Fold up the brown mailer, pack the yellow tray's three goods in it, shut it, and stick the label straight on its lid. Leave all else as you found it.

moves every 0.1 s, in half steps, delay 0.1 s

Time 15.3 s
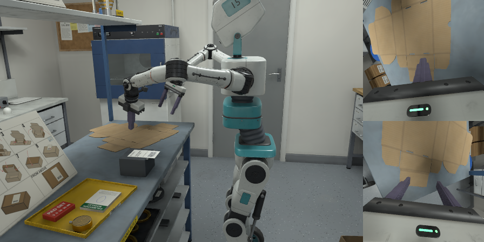C516 R472610696458591500424465555090e546524751 L431614615487592538582531451000e494534540

R496516497 L489516506
R498504500
hold
hold
R500504500 L498504498
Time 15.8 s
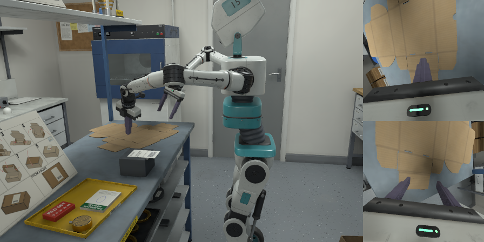C516 R471615695457590501426464557090e543526750 L428619617487592538579533448000e492538544

R500510498 L498510498
R500520498 L500520498
R500526498 L500528498
R500530498 L501530496
R501532496 L501530496
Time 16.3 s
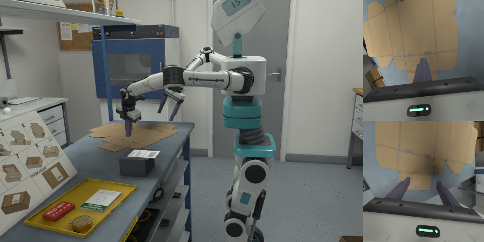C516 R471618695457590501426464557090e542528749 L428623616487592538579533448000e491540544

R500532498 L500532498
R500530498 L500530500e497512506
R500526498 L500524500e497508506
R502518500 L502518498e500506500
R506510503500498500500e507516509 L512512498500498498500e501500494
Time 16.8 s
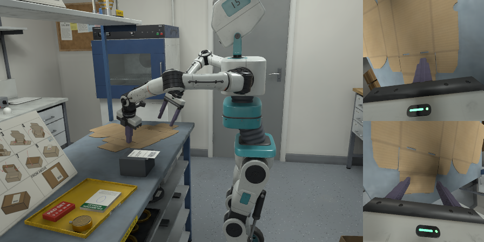C516 R471627694457590501426464557090e539533748 L428631616487592538579533448000e491543544

R515510505500496498500e515522517 L529510497499494496500e504488487
R529510509498492498500e525514522 L556510495497492495500e514476476
R540510513499488496500 L578510495497490493500
R546512514499486496500 L590510493495488491500e518484464
R546512514499486494500e544516530 L592510493496488489500e518490464
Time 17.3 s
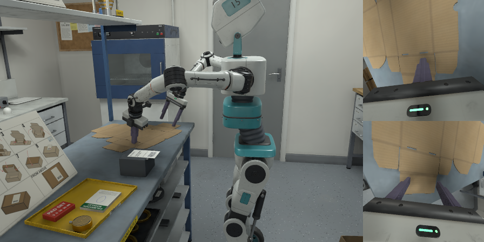C516 R476627696458591497423466554089e544535753 L437631615485592537582532453000e493539539

R548512514499486494500e546524530 L594512493496488489500e520500463
R548512514499486494500e546520526 L592510495496488489500e518500466
R544512513501486496500 L588510494496488489500
R541512511501486496500 L582510495497490491500e514502476
R535510510501490496500 L565512497497492491500e509514481
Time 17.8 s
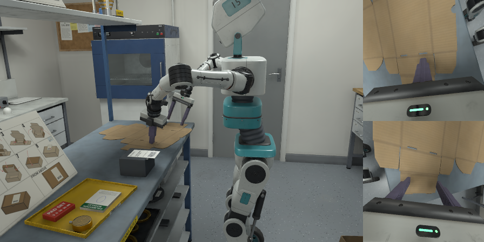C516 R487628698462592490415470544089e556539760 L460631614487594532589526462000e498536531

R525510506501494496500 L547510496497494493500e506514487
R515510505 L527510496e503508492
Le500504498
L506508499
hold
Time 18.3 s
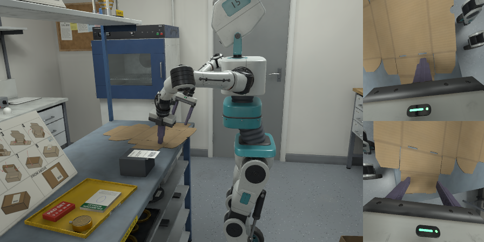C516 R492628700465593488413472540089e561539762 L469631613487594531591523466000e500538527

L506508499
R508510503502498498500 L514508498501498496500
R513510504500496498500e513514506 L525510498499496496500
R521512506500492498500e523520510 L539512498499494496500
R529512507500490498500e525516508 L555512499497492493500
R533514508501490496500e527512509 L565512499497492491500
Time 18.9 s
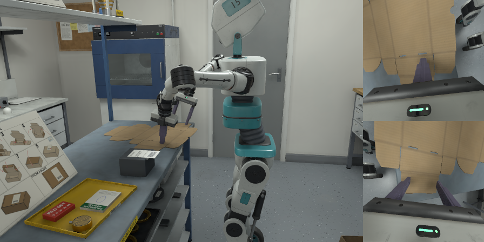C516 R493628700466593486411473537089e563541763 L473631613487594530592523468000e501538527

R535514508501490496500 L567512499497492491500
R535514508501490496500 L569512499499492492500
R535514508501492496500 L569514499499492492500e500502500
R536514506501492496500 L569514499497492491500
R536514506501490496500 L567514499498492489500
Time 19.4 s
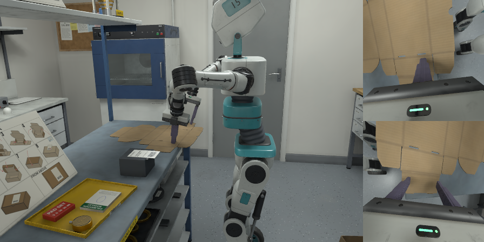C516 R501629701469594483408475530089e571543765 L488631613488595529595520476000e502537525

R532514505501492496500 L559512500498494489500
R526514504501494496500 L549508498499494492500
R516512503 L527492496
R510508502 L507470493
R506508501502498500500 L483452491502500498500
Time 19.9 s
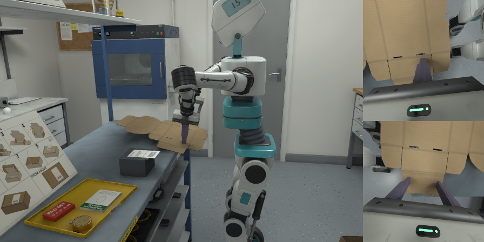C516 R506629702473594481406478524089e576545766 L500632613490596527597515481000e502538525

L457448489504500501500
L421458489510500504500
L391470488515500507500e530502468
L370478487517500507500e517508481
L360480487517500509500e506512491
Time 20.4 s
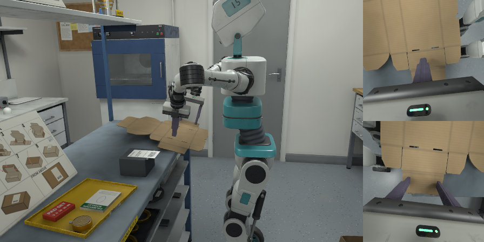C516 R507630702473594481405478524089e576545766 L484620610489593534597518482000e509535517

L358482489519500509500e496518499
L358484491519500509500e486518510
L361488497520500511500e476524520
L365496510522500512500e464534535
L371514531524500512500e456548547
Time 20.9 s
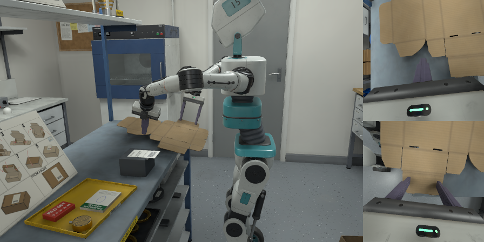C516 R507630702473594481405478523089e576544766 L446615607482585550595528486000e507540519

Re500502500 L376528552528498515500e451566561
L382538562530498515500e451580573
L393538561528498515500
L421530550520498511500
L452522535513500508500
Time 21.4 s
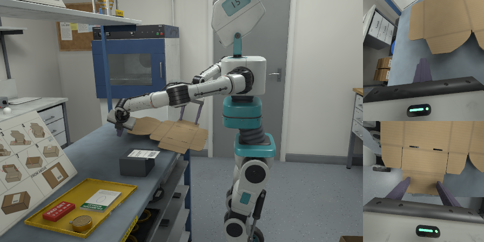C516 R507630702473594481405478523089e576544766 L413621619473567569591541496000e495558536

L476510520507500505500
hold
hold
hold
hold
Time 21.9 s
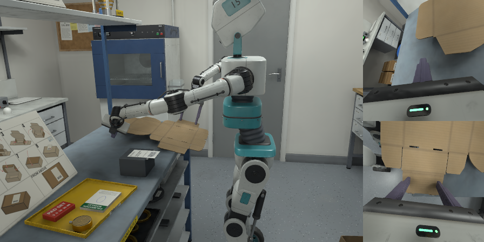C516 R507630702473594481405478523089e576544766 L407624623471561573590544499000e493564543

hold
L500502502
hold
L502502502
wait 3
L502502511
L506506523
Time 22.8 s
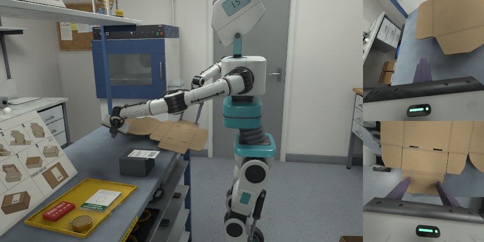C516 R507630702473594481405478523089e576544766 L407624624471562573590544499000e493564543

L512510540500498500500
L515512553
L516510563500498500500e492494521
L514506561e490490525
R502508502499500496500 L514496553
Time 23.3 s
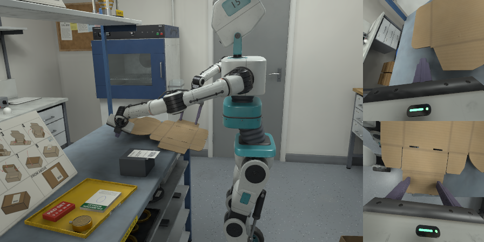C516 R507630702473594481405478523089e576544766 L410627635470561573590544500000e491565547

R502512502498498489500 L514488539498500498500
R502516500497496483500 L515480521499502496500
R500520500497496479500 L517470505499504494500
R500522500498494477500 L519456497497504491500
R500520500497494481500 L519436495498504489500
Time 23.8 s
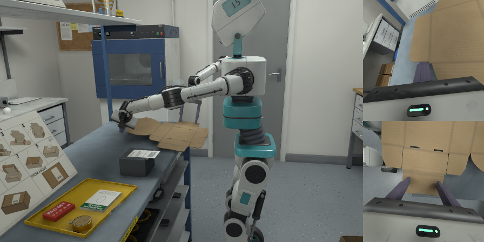C516 R507631702485596478403490522090e570543765 L414622643472563573591542499000e490560549

R500518500498496489500 L524412492496504487500e503438480
L534394489496506485500e505426481
L553392488495508481500e510428477
L573400486494510477500e514436474
L594414483494512475500e522442465
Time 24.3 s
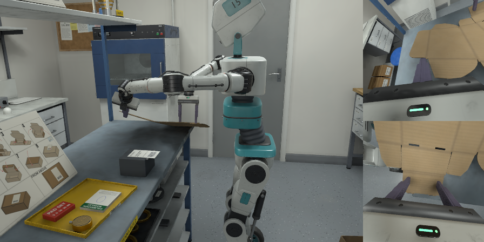C516 R507632701495597476402500519090e565542763 L423598641483568571595530494000e491544544

L609428480492512474500
L619450479492510476500
L629468483491510478500e530470456
L632494487491510480500e532478457
L627514493490508484500e529488460
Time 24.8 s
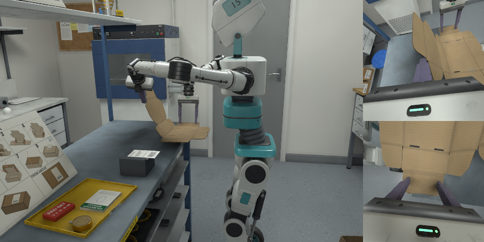C516 R507632701495597476402500519090e565542763 L452580634504574567598509484000e498531532

L612534496494506487500e524500465
L595548500495504491500e516506474
L577564501493502495500e509510483
L568586503488502498500e498510500
L553606511482502501500e485502520
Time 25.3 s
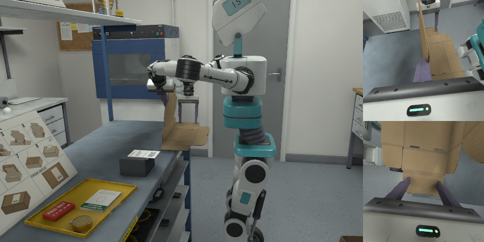C516 R507632702495597477402500519090e564542763 L478585632512576563598501481000e505530523

L536594502481500507500e483488528
L527584496481500507500
L521570497483500503500
L512552498488500502500
L509538497492500501500
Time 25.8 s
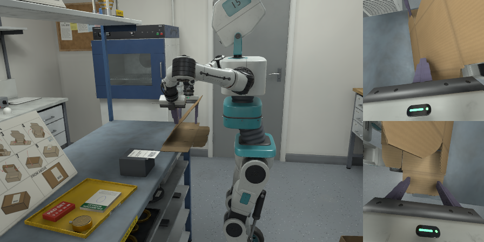C516 R507632702495597476402500519090e565542763 L491611632510586549598500480000e501529530

L504522499
hold
hold
L494500501
L488484502500500500500
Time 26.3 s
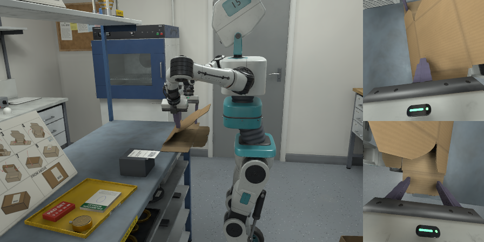C516 R507632702495597476402500519090e565542763 L493616632509588547598500480000e499530532

L481462503502500500500
L477436502504500499500e515480484
L473414504506500499500
L469398501508500499500
L468388497511500498500e522482479
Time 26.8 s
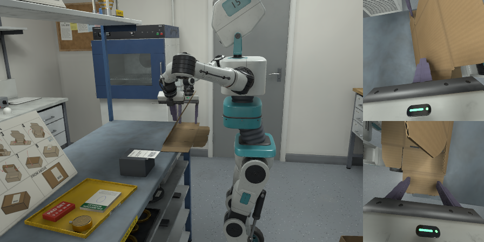C516 R507632702495597476402500519090e565542763 L489603632510587549598500480000e502527529

L463386490e518478487
L459392481e515476494
L466414462496500499500e518480489
R500512500 L479440444494500501500e524486480
R500502500 L501472433491500503500e530496466
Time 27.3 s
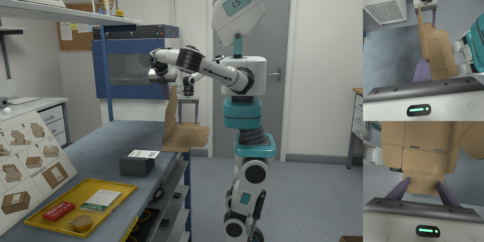C516 R507632702495597476402500519090e565542763 L480574627510585552598500480000e507521525

R500490500 L524496431489500502500e535504459
R500472500 L542510440488500502500e537506460
R500460500 L550514454488500502500
R500466500 L541514470490500500500
R498478500 L527510482494500501500
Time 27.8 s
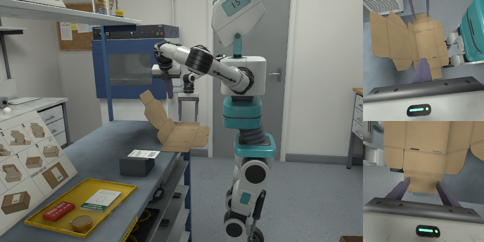C516 R507628702495597476402499520090e567541764 L485572612509589545598501480000e516522515

R498490500 L514506490
hold
R500500500
hold
hold
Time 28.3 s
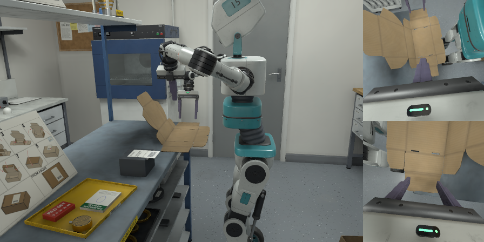C516 R507623702494597476402499520090e567540764 L490573608508591542598501480000e518523513

hold
B496500500
B485500500
B469500500
L506498499500500500500 B455500500
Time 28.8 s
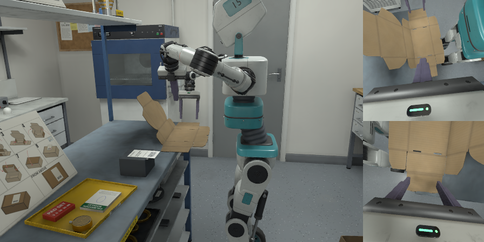C516 R510624701495597476402500520090e570540763 L494574608508591542598500480000e520523513

B447500500
B446500500
B452500500
B463500500
B478500500
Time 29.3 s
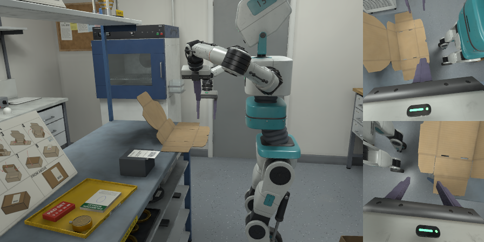C516 R538623696494597476402499520090e596540758 L521573602508591542598500480000e546523508

hold
hold
hold
hold
hold
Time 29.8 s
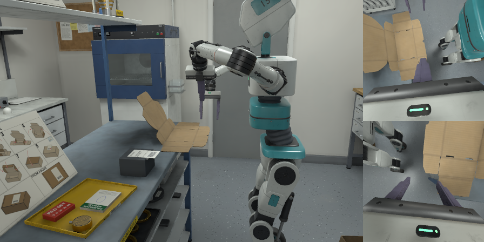C516 R540624695495597476402499520090e601540757 L524574602508591542598500480000e552523507

hold
hold
R489502492500510498510 L503510505503494496500
R477502480502524498500 L507524509505484493500
R457504465503542496500 L510544516508470487500
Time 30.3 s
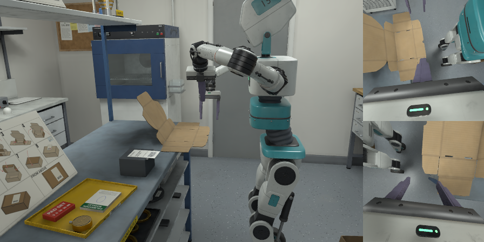C516 R539624694494597477403500525092e600540757 L525575603508590543599499484000e552523507

R441506452503556494500 L514558523513460482500
R430506446505566493500e401476449 L518568525516456478500
R428506443505570493500e401476439 L518572527516454478500
R428506443505570493500e406484432 L516572527516452478500
R431508442503572492500e413490427 L516572527516450478500
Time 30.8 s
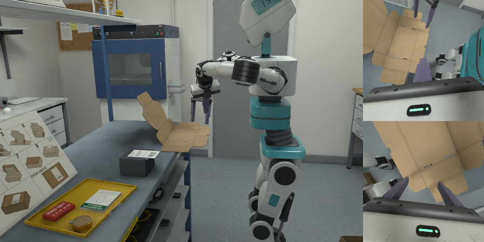C516 R524625682490598485427503568100e578535746 L528590608505584555597483517000e554531502

R431508442505572495500 L516572527516450478500
R429506442505572495500 L516572527516452478500e497534495
R430506444505570495500 L516572525516452476500e492546501
R436508447503566494500 L516570525516452476500e487548504
R451512455503554496500 L516568527516454474500e483552507
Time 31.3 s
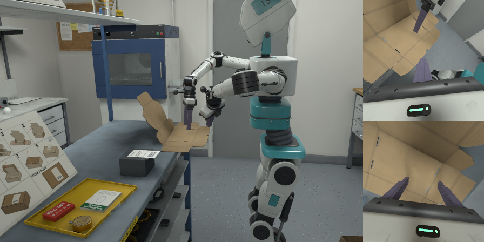C516 R503627665491600498491501600100e556534723 L533612616493574567571457555000e554540500

R464520470503538496500 L517564529517458472500
R480524485500520498500 L519554532517460472500
R493526495 L521542532516464474500
R498522502500500502500 L518528527513474480500
R500518502 L511516518509482485500
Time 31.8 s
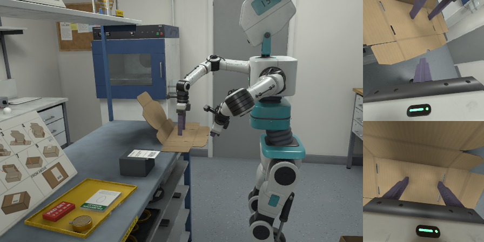C516 R497632659494600501516500599100e548539710 L539627625485566574535434566000e550557503

hold
hold
hold
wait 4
L494500499
hold
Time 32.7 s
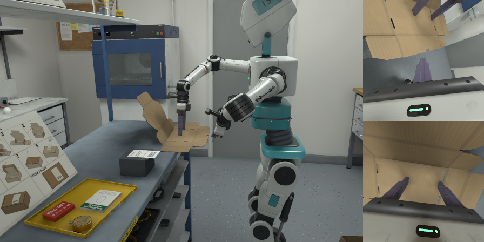C516 R497632659493600501516500599100e548539710 L540628626483565574528431566000e550562504

hold
hold
L499514504500496500500
L499528508498494502500
L494544513495492505500
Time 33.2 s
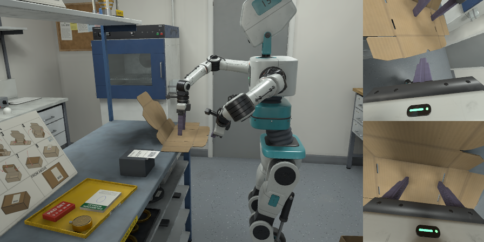C516 R497632659493600501516500599100e548539710 L539629626483565574528431567000e550563504

L489556518495492507500
L479552519497492506500
L469536517497494504500e483526528
L469508513e481500519
L476482508e484484510
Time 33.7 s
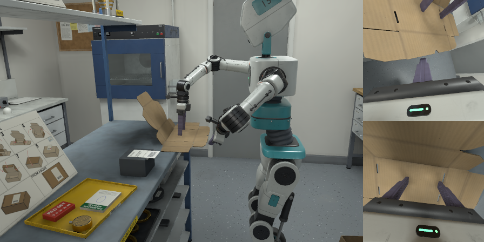C516 R497632659493600501516500599100e548539710 L535641631475566570526435571000e547575511

L483462505e488474500
L483450503e488466498
L475448504500502498500e486458498
L468450507503504494500e484448499
L460454508504504490500
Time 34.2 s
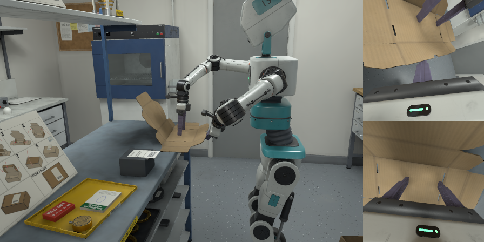C516 R496632659493600501517500599100e548539710 L531632632476567570526435571000e543567512

L454458509504504488500
L452466508502504488500
L450472510500506490500
L447482512500506490500
L446492517500504490500
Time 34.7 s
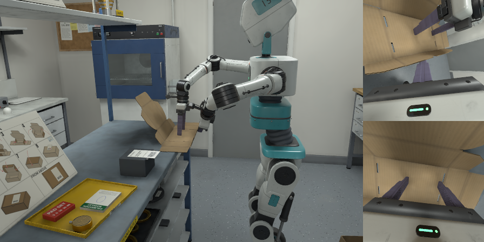C516 R496632659493600501517500599100e548539710 L522622634485567572522431569000e538552514

L451504516498502489500
L455510513499502492500
L464514508499502494500
L473516504
L481512503
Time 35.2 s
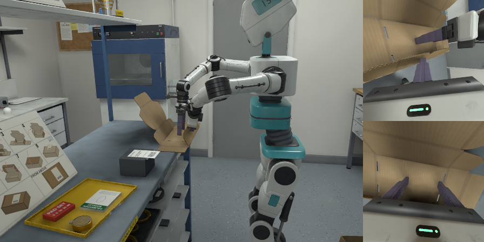C516 R496632659493600501517500599100e548539710 L511623637496569572518430569000e532548522

L488508502500498500500
hold
L494502499e498494502
L501498496501498504500e503486496
L510492491501498506500e508482489
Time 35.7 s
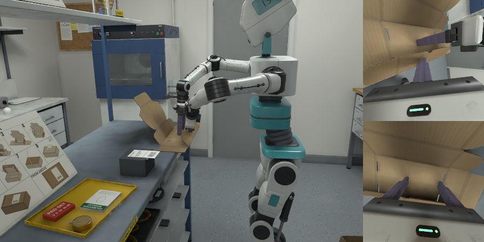C516 R496632659493600501517500599100e548539710 L509624638496569572518430569000e532549523

Re498504498 L525488486501496508500
L540488480498494510500
L550496478498494512500
L551506476496494512500
L538512464492496509500
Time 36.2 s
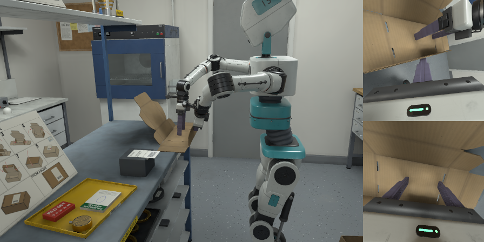C516 R496632659493600501517500599100e548538710 L518621634488569572521431570000e536545517

L527514448487496506500
L516512430480498501500
L507508420475500494500
L503504434479502492500
L503502458487502494500
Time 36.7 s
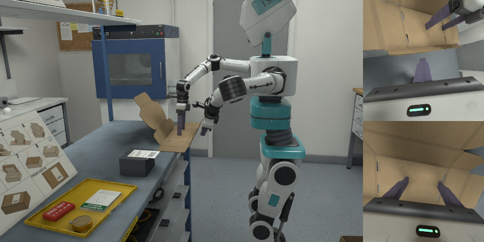C516 R496632659493600501517500599100e548538710 L525624618483578561521443579000e545545507

L501500480492500497500
L499502494
hold
hold
L490508486497504493500
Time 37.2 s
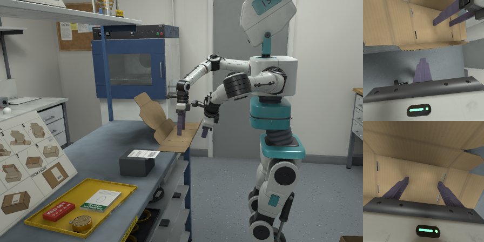C516 R496632659493600501517500599100e548538710 L526624612485582555520448583000e547543505

L479516470494508489500
L460520459492508485500e505508495
L444522458492508485500
L432518481495506491500
L424510506
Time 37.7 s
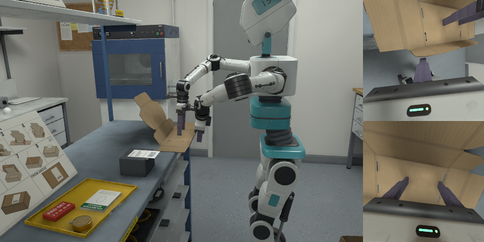C516 R496632659493600501517500599100e548538710 L518628604497585552520450584000e548544505

L425506524497502495500
L433504539494504489500
L450506555489506480500e428492593
L473504566484506475500e429492608
L497500568484506477500
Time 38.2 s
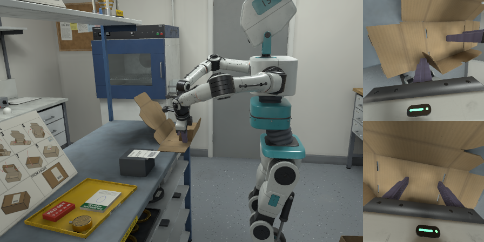C516 R496632659493600501517500599100e548538710 L501629611509588547518452586000e533545520

L518500564485504481500
L530500552488502488500
L534500538493502495500
L523498520
L507494505
